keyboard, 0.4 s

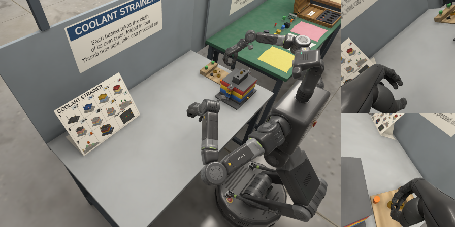R 408 1047 1383, -2 99 -10, -100 -2 -1, 14, tips 15 30 125, 24 57 126, 6 59 125, -10 43 56, -22 42 51. L 148 1026 876, 7 100 6, 60 0 -80, 28, tips 15 -25 124, 24 -68 125, 6 -69 125, -10 -40 66, -22 -39 59. Base. Camera 1188, 0 75 66, 100 0 0

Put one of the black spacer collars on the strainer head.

R> d12 r25 s2 x14
